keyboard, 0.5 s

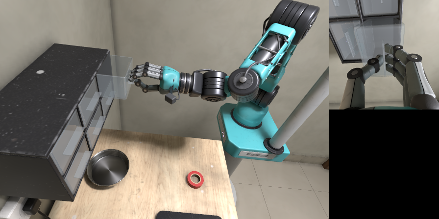R -54 303 444, -100 0 5, 0 -100 -1, 0, tips 0 -6 121, 19 6 123, 0 6 123, -19 6 123. Camera 679, 7 68 73, 100 -10 0

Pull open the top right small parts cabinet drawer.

> d46 r1 s2
